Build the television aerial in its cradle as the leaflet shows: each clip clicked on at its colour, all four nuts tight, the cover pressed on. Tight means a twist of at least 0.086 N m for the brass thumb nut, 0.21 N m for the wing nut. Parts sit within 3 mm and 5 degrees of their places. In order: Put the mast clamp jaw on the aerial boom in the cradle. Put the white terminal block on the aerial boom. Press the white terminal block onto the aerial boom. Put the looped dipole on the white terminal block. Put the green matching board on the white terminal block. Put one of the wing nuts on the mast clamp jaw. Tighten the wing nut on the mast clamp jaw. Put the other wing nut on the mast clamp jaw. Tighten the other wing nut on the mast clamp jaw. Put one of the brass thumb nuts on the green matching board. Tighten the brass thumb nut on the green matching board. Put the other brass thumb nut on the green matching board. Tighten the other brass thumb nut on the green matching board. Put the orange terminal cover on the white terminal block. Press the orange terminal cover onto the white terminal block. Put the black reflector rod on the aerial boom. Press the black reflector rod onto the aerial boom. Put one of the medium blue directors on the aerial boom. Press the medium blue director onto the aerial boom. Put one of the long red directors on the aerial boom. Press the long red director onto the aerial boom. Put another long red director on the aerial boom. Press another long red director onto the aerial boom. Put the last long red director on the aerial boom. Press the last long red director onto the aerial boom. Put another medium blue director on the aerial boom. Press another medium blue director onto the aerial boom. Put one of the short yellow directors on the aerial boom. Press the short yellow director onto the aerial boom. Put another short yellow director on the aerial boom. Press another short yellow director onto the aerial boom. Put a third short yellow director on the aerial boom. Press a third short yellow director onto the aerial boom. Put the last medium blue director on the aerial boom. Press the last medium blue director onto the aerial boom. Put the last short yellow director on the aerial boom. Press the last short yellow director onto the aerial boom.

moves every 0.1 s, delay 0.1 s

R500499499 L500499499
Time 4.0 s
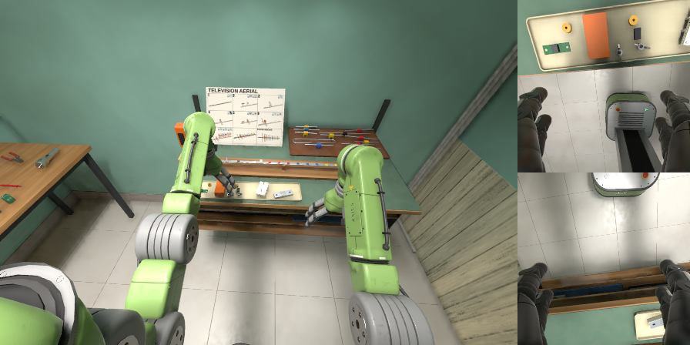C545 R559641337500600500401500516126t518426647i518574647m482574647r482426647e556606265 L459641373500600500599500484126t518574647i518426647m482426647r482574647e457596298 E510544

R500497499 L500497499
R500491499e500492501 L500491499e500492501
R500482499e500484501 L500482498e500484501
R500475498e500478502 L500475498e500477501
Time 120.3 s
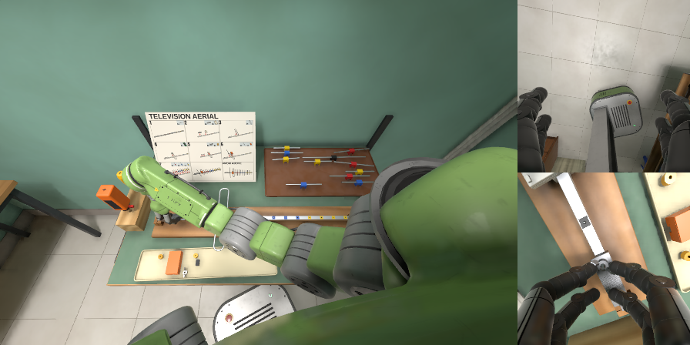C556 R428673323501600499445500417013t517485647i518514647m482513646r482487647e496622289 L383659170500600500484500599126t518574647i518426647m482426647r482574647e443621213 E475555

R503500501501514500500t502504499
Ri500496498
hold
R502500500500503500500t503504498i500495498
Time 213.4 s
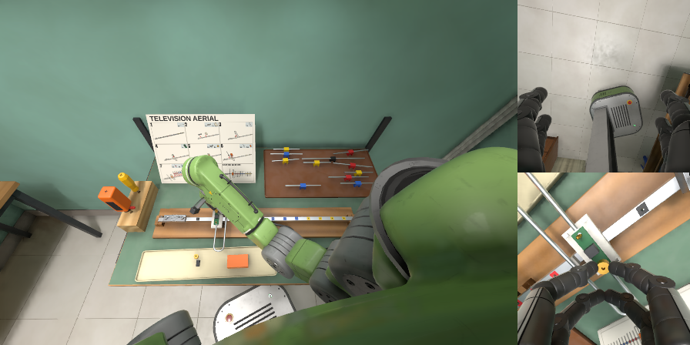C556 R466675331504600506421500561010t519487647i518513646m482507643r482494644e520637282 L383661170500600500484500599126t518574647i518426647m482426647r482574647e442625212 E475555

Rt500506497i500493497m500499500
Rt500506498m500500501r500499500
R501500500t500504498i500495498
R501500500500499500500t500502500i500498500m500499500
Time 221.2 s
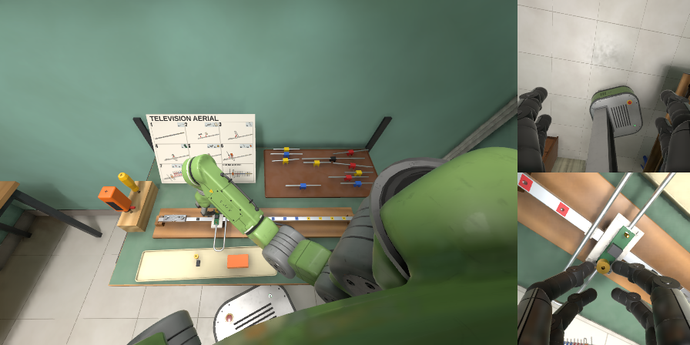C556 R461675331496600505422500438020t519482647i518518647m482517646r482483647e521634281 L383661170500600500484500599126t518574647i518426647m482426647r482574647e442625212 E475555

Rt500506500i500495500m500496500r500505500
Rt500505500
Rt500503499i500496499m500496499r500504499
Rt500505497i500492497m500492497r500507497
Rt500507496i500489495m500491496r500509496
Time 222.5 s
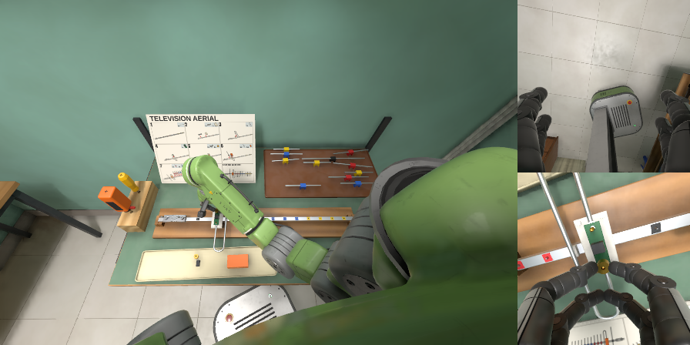C556 R465675331503600506409500542011t518487646i518513646m482506644r482494643e520637281 L383661170500600500484500599126t518574647i518426647m482426647r482574647e442625212 E475555

hold
R501499500500502500500
Ri500490496m500496498
Rt500506498i500492498m500497499r500503499
Rt500502499i500497499m500499499r500501499
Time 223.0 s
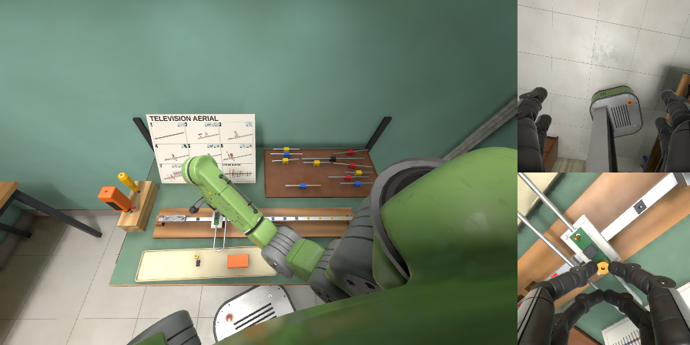C556 R466675331505600506421500561011t518486646i518513646m482506644r482494644e520637282 L383661170500600500484500599126t518574647i518426647m482426647r482574647e442625212 E475555

R500499500500495500500t500499500i500501500m500501500r500499500
R498500501500475500500t500499500m500501500r500499500
R495500502500454500500t500499500i500502500m500502500r500498500
R493500501500443500500t500498500i500502500m500503500r500497500
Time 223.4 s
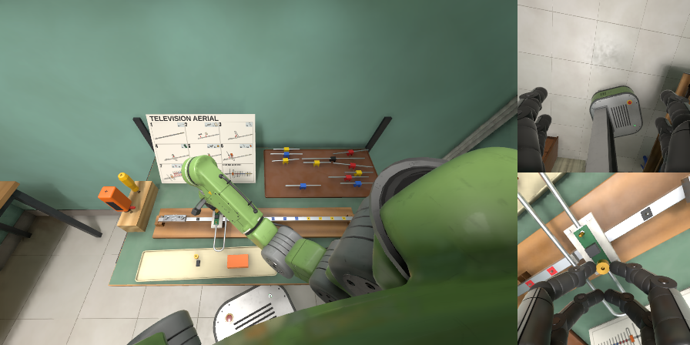C556 R465675331503600507405501530015t518484647i518515646m482508644r482492644e520637282 L383661170500600500484500599126t518574647i518426647m482426647r482574647e442625212 E475555

R493500500500440500500t500498500i500503500
R493499498500439500500i500501499m500503500r500497500
R494499497500444500500i500501500m500506502r500495502
R497500498500464500500i500501500m500506502r500494502
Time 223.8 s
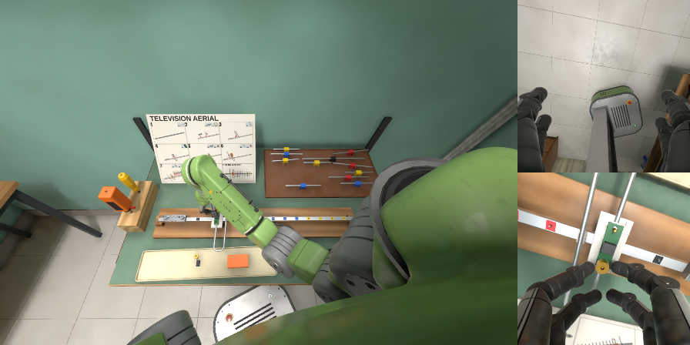C556 R461675331497600506415501447018t518482647i518517646m482511644r482488644e521635281 L383661170500600500484500599126t518574647i518426647m482426647r482574647e442625212 E475555

Rm500506502r500494502e503495498
R502499500500498501500
Rm500503501
hold
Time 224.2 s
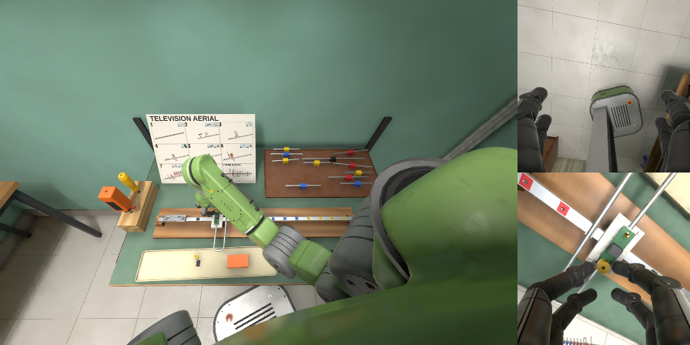C556 R461675331496600506422500437019t518482647i518517646m482517646r482483646e521634281 L383661170500600500484500599126t518574647i518426647m482426647r482574647e442625212 E475555

R501500499t500503500i500499501m500499501r500501501
Rt500505500i500496501m500496501r500503501
Rm500495500r500504500
Rt500503499i500497499m500497499r500503499
R501499499500501500500t500505498i500493497m500493497r500507497
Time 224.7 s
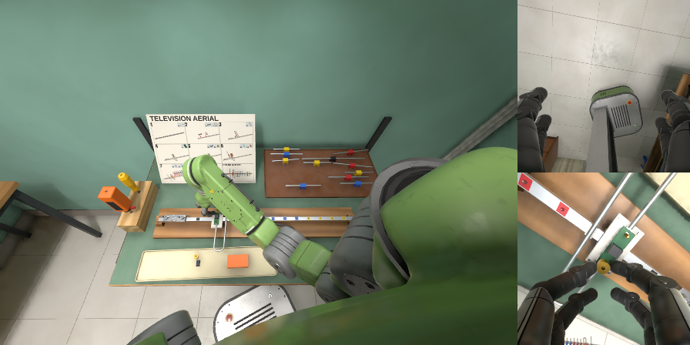C556 R461675331495600506422500438014t518486647i518515647m482515647r482485647e521635281 L383661170500600500484500599126t518574647i518426647m482426647r482574647e442625212 E475555

Rt500507497i500491496m500492496r500508497
R502499500500504500500t500508496i500489495m500491496r500509496
R504500501500524500500t500509496m500493497r500507497
R507499502500547500500t500509496i500488495m500494498r500506498
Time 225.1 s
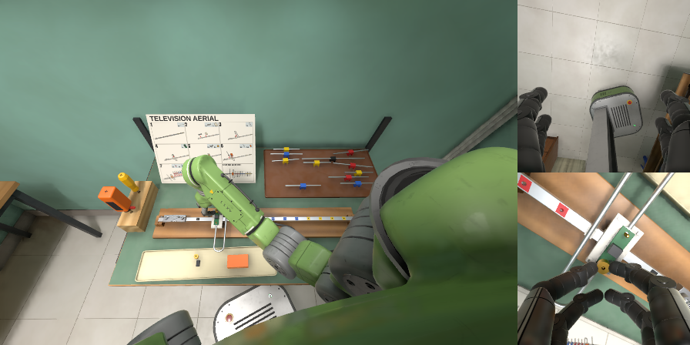C556 R461675331496600506418500443010t518487646i518514646m482507643r482493643e521635281 L383661170500600500484500599126t518574647i518426647m482426647r482574647e442624212 E475555

R509499502500559500500t500509497
R510499501500560500500
R509499498500560501500
R508499497500556501500
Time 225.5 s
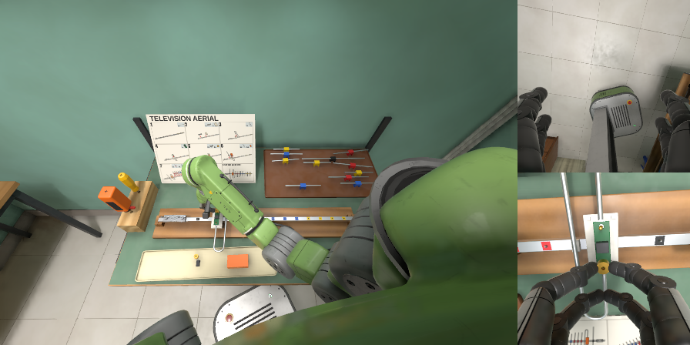C556 R464675331502600507403500522010t518487646i518513646m482506643r482494644e521637281 L383661170500600500484500599126t518574647i518426647m482426647r482574647e442625212 E475555

R505499498500536500500t500509497i500490497m500497499r500503499
Rt500508497i500492497m500498499r500502499
Rt500507497
Rt500506497i500494498m500499500r500501500
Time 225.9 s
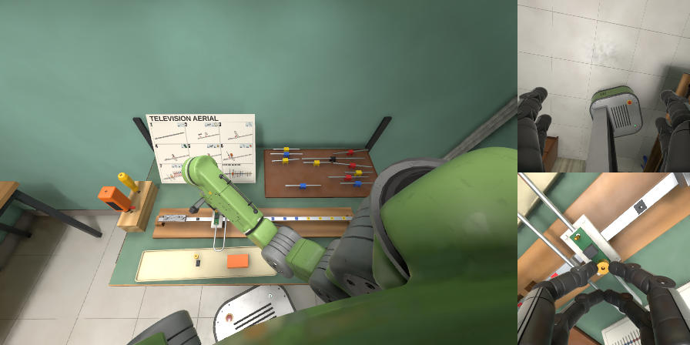C556 R466675331505600506421500561011t518487647i518513646m482506644r482493644e520637282 L383661170500600500484500599126t518574647i518426647m482426647r482574647e442625212 E475555

Rt500505498i500496498m500500501r500500501
Rt500502500i500498500m500499500r500501500
R500499500500496501500t500499500i500501500m500500499r500500499
R498500501500476500500i500501500m500501499r500499499
R495500502500454500500t500499500i500502500m500502500r500498500
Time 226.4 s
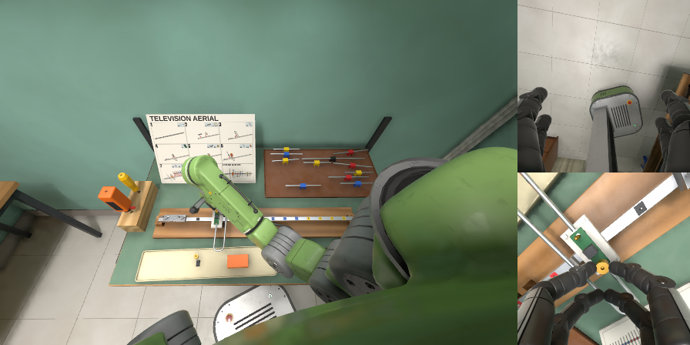C556 R465675331504600506413500549014t518485647i518514646m482507644r482492644e520637282 L383661170500600500484500599126t518574647i518426647m482426647r482574647e442625212 E475555

R493500501500442500500t500498500i500503500m500503500r500497500
R493500500500440500500t500497500i500503500m500504500r500496500
R494500498500440500500t500497499i500502500m500503500r500497500
R494499497500443500500t500498499m500504501r500496501
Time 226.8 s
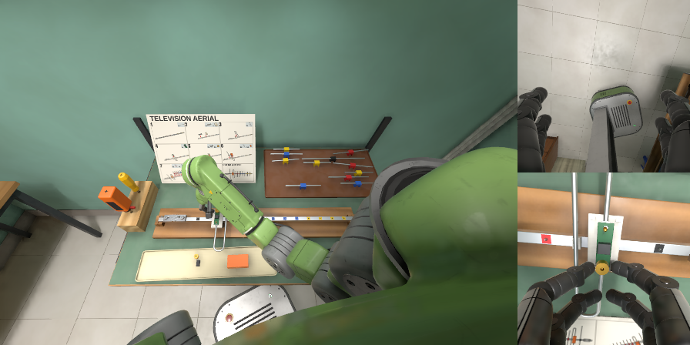C556 R462675331499600507403500476019t518482647i518517646m482510644r482489644e521636281 L383661170500600500484500599126t518574647i518426647m482426647r482574647e442625212 E475555

R497499498500464500500t500500499m500505502r500495502
R500499499500486500500t500501500i500501500m500505502r500495502
Rm500504502r500496502
Rm500503501r500497501
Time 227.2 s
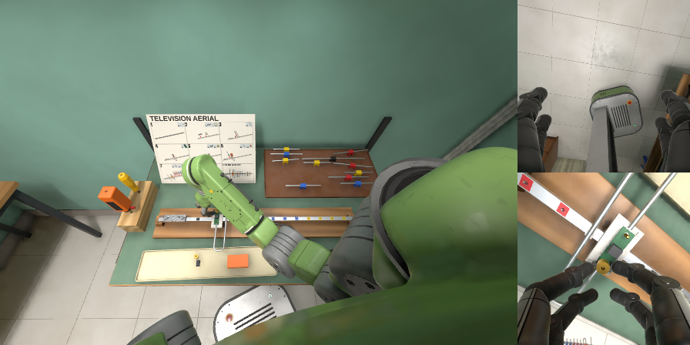C556 R461675331496600505422500437020t518482647i518518646m482517646r482483646e521635281 L383661170500600500484500599126t518574647i518426647m482426647r482574647e442625212 E475555

Rt500502500i500497500m500499501r500501501
Rt500505500i500495500m500496500r500504500
hold
Rt500502499i500498499r500503499
Rt500504498i500493497m500494497r500507497
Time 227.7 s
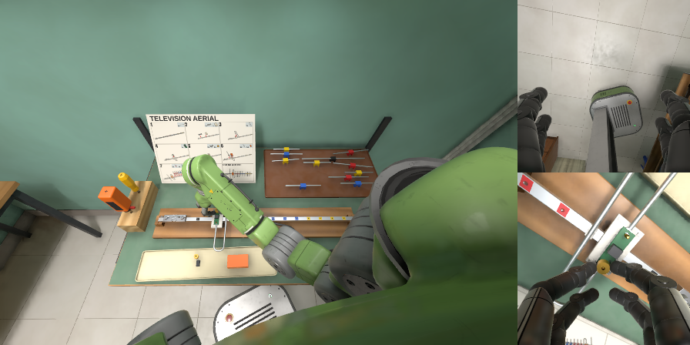C556 R461675331496600505422500438014t518485647i518515647m482513646r482486646e521635281 L383661170500600500484500599126t518574647i518426647m482426647r482574647e442625212 E475555

R501500500500501501500t500508496i500488495m500490495r500511495
R501499500500505501500i500487495m500489496r500511496
R504499501500525500500t500508497
R507499502500546500500
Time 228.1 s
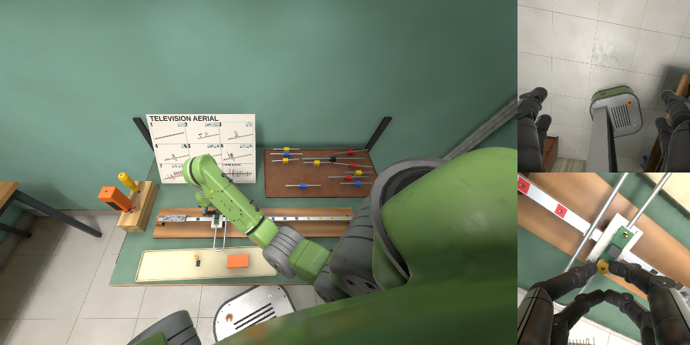C556 R461675331496600506418500443011t518486646i518513646m482506643r482494643e521635281 L383661170500600500484500599126t518574647i518426647m482426647r482574647e442625212 E475555

R509499502500558500500
R510500500500560500500t501509497r500506498
R510499498500560500500
R509499497500556500500
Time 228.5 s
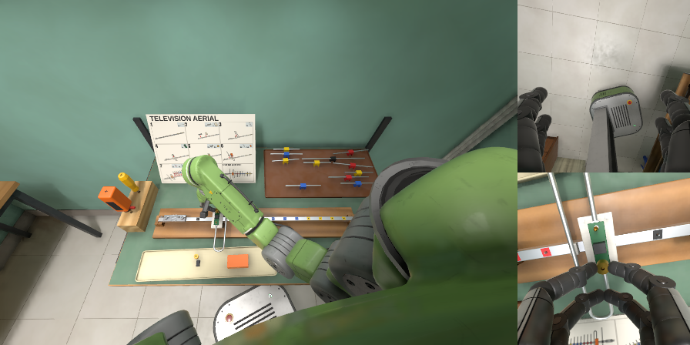C556 R464675331502600507403500522010t518486646i518513646m482506644r482494644e521637281 L383661170500600500484500599126t518574647i518426647m482426647r482574647e442625212 E475555

R506500498500536500500
R503500499500514500500
hold
hold
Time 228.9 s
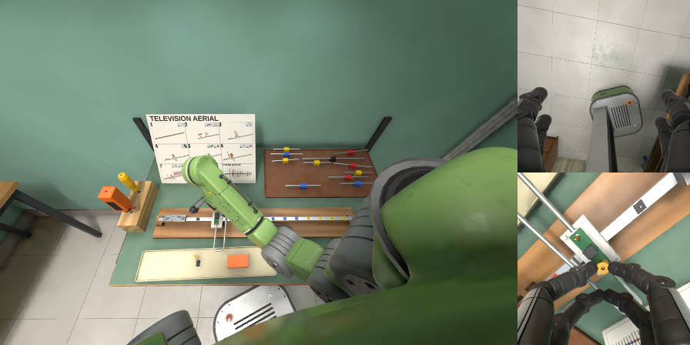C556 R466675331505600505421500561010t519486646i518513646m482506644r482494644e520637282 L383661170500600500484500599126t518574647i518426647m482426647r482574647e442625212 E475555

R501499500500499500500t500506498i500491497m500496498r500504498
R500499500500495500500t500502499i500497499m500499499r500501499
R498499501500475500500t500499500i500501500m500501500r500499500
R495500502500453500500t500499500i500501500m500501500r500499500
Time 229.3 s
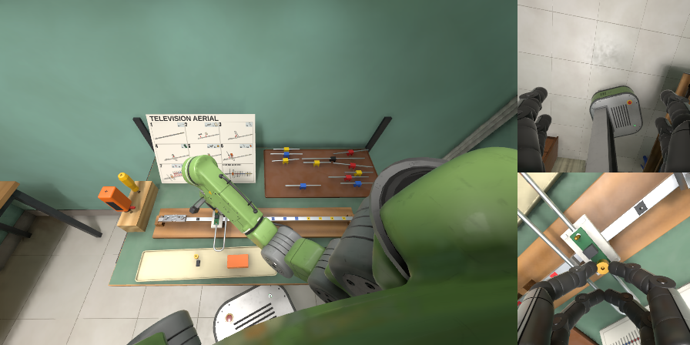C556 R465675331504600506413501549013t518485646i518514646m482507644r482493644e520637282 L383661170500600500484500599126t518574647i518426647m482426647r482574647e442625212 E475555

R493500501500442500500t500499500i500502500m500502500r500498500
R493499500500440501500t500498500i500502500m500503500r500497500
R493499498500440501500t500498500
R494500497500444500500m500504501r500496501
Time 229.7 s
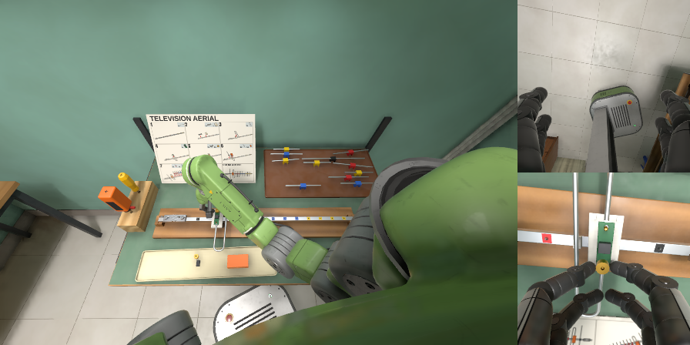C556 R462675331498600507403500476016t518483647i518516646m482509644r482491644e521636281 L383661170500600500484500599126t518574647i518426647m482426647r482574647e442625212 E475555

R497499498501465500500i500501500m500506502r500494502
R500499499500487500500i500501500m500506502r500493502
Ri500501500m500505501
R501500500500500500500i500501500m500503501r500496501
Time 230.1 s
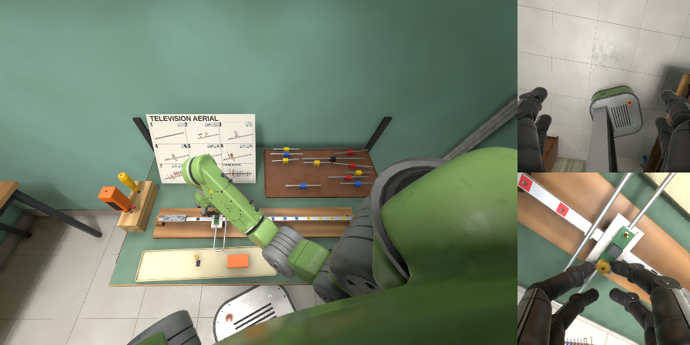C556 R461675331496600505422500438019t518482646i518517646m482516646r482484646e521635281 L383661170500600500484500599126t518574647i518426647m482426647r482574647e442625212 E475555

Re503493497
Rm500502500
Rm500501500
hold
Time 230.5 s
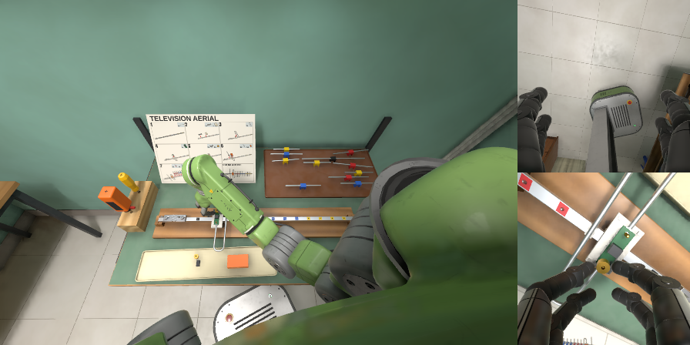C556 R461675331496600506422500438019t518482646i518518646m482518646r482482647e521634281 L383661170500600500484500599126t518574647i518426647m482426647r482574647e442625212 E475555

Rt500503500i500498500m500498500r500503500
Rt500505500i500496500m500496500r500505500
R502499499
Rt500501500i500499500m500499500r500501500
Rt500503498i500496498m500497498r500504498
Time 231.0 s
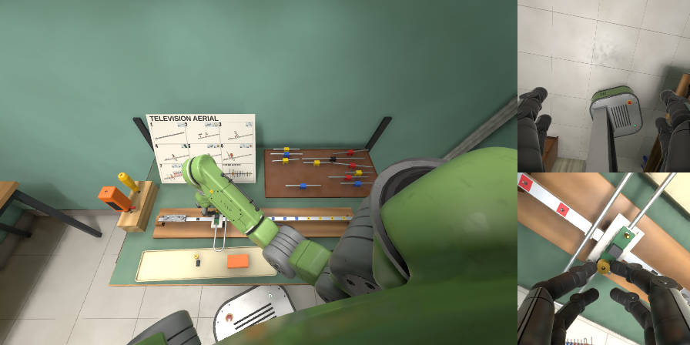C556 R461675331496600506422500438013t518486647i518515647m482515646r482486647e521634281 L383661170500600500484500599126t518574647i518426647m482426647r482574647e442625212 E475555

Rt500506497i500491496m500492497r500508496
R501499500500505501500t500508496i500488495m500489495r500512495
R504499501500525501500m500491497
R507499502500547500500t500508497i500489496
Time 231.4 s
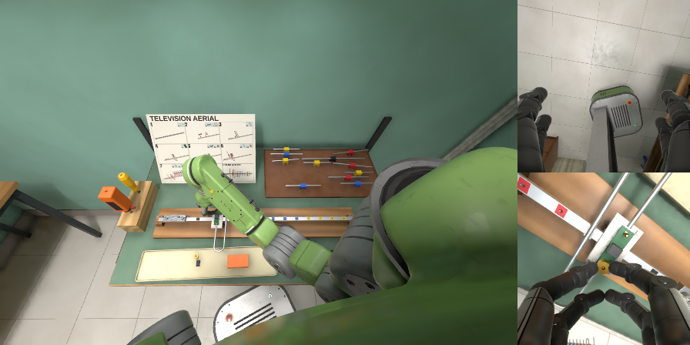C556 R461675331496600506417500444011t518487646i518513645m482507643r482494643e521635281 L383661170500600500484500599126t518574647i518426647m482426647r482574647e442624212 E475555

R509499502500558500500
R510499501500560500500
R509499498500560500500
R508499497500555500500
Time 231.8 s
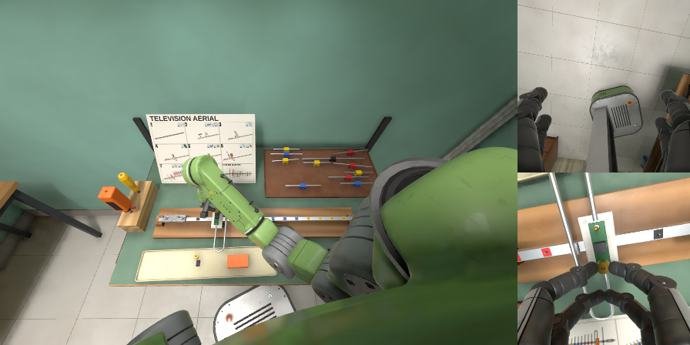C556 R465675331503600507406500533010t518487646i518513645m482507643r482494643e521637281 L383661170500600500484500599126t518574647i518426647m482426647r482574647e442624212 E475555

R505499498500535500500
R503499499500514500500
R501499499
hold
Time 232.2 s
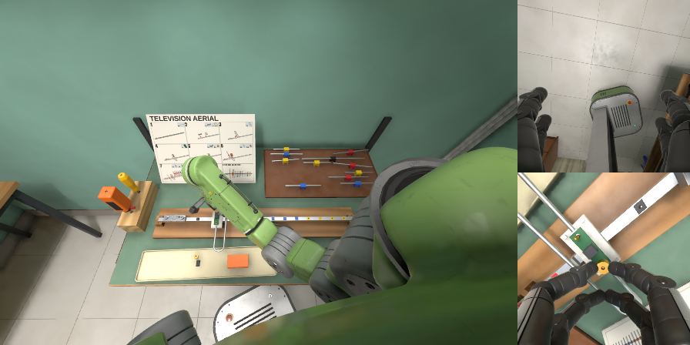C556 R466675331505600506421500561010t518487646i518513646m482507643r482494643e520637281 L383661170500600500484500599126t518574647i518426647m482426647r482574647e442625212 E475555

Rt500507498i500492497m500497499r500503499
R501499500500499501500t500502499i500497499m500499499r500501499
R500499500500495501500t500499500i500501500m500501500r500499500
R498499501500475500500t500499500r500499500
R495500502500454500500t500499500i500502500m500502500r500498500
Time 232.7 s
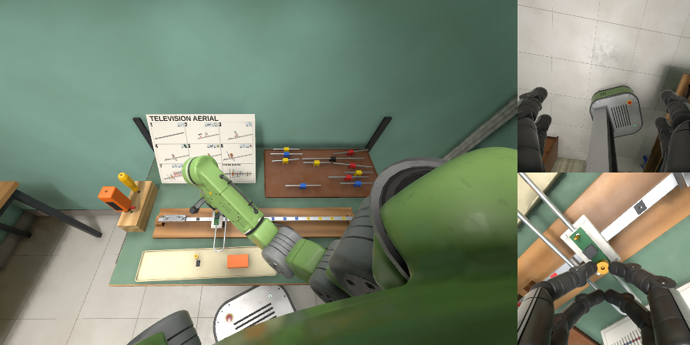C556 R466675331504600506417500556013t518485647i518514646m482508643r482493643e520637281 L383661170500600500484500599126t518574647i518426647m482426647r482574647e442625212 E475555

R493500502500443500500t500498500i500502500m500503500r500497500
R493500500500440500500i500502500r500498500
R493499498500439500500t500499499i500501500
R494499497500444500500m500502501r500496501
